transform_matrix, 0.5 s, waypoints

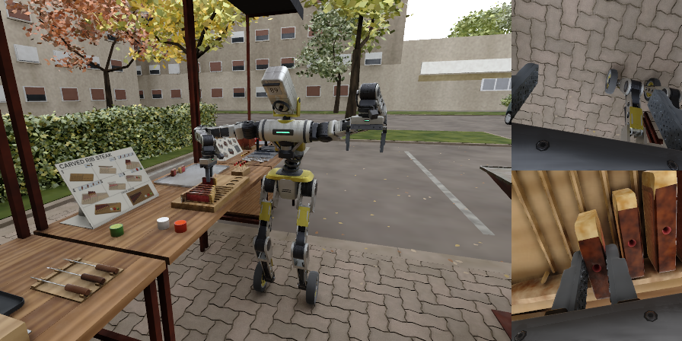R 349 -337 96, 0 0 -100, 100 7 0, 19. L 464 419 322, 0 0 -100, 0 -100 0, 110. Base. Camera 1593 404 518, -90 -35 -26, -35 94 -1
right matrix: -0.067 0.998 -0.003 0.349 0.998 0.067 -0.005 -0.337 -0.005 -0.004 -1.000 0.096; gripper: 0.019
left matrix: 1.000 0.002 0.000 0.464 0.002 -1.000 0.000 0.419 0.000 0.000 -1.000 0.322; gripper: 0.110
base: 0.000 0.000 0.000

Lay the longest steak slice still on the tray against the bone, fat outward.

right matrix: -0.066 0.998 -0.004 0.354 0.998 0.066 -0.004 -0.338 -0.004 -0.004 -1.000 0.075; gripper: 0.016
